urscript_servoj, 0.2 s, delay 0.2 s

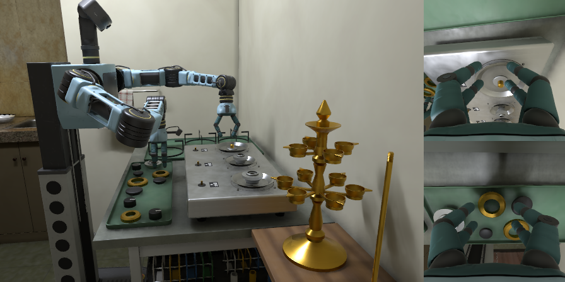R joints 63 40 -83 133 -113 97 -3, 302 -90 927, 0 -1 -100, 7 -100 1, 63, tips 19 -40 131, 19 40 131, -19 40 131, -19 -40 131. L joints 91 19 -95 63 -78 79 41, 578 64 992, -1 -20 -98, 100 -4 0, 40, tips 19 28 131, 19 -28 131, -19 -28 131, -19 28 131. Torso joints 737. Base. Camera 450 -1253 1302, 5 97 -25, 100 -5 -2
servoj([1.0979, 0.6998, -1.4404, 2.3270, -1.9638, 1.6926, -0.0556]) # right
rq_move(110) # right
set_thumb([0.019, -0.040, 0.131]) # right
set_index([0.019, 0.040, 0.131]) # right
set_middle([-0.019, 0.040, 0.131]) # right
set_ring([-0.019, -0.040, 0.131]) # right
servoj([1.5931, 0.3278, -1.6638, 1.0996, -1.3665, 1.3714, 0.7084]) # left
rq_move(163) # left
set_thumb([0.019, 0.028, 0.131]) # left
set_index([0.019, -0.028, 0.131]) # left
set_middle([-0.019, -0.028, 0.131]) # left
set_ring([-0.019, 0.028, 0.131]) # left
set_torso([0.737])
set_base([0.000, 0.000, 0.0000])

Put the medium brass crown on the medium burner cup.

servoj([1.0703, 0.7002, -1.4686, 2.3177, -2.0015, 1.6650, -0.0590]) # right
rq_move(109) # right
set_thumb([0.019, -0.041, 0.131]) # right
set_index([0.019, 0.041, 0.131]) # right
servoj([1.5932, 0.3284, -1.6639, 1.1006, -1.3668, 1.3709, 0.7089]) # left
rq_move(162) # left
set_index([0.019, -0.029, 0.131]) # left
set_middle([-0.019, -0.029, 0.131]) # left
set_base([0.000, 0.000, 0.0002])
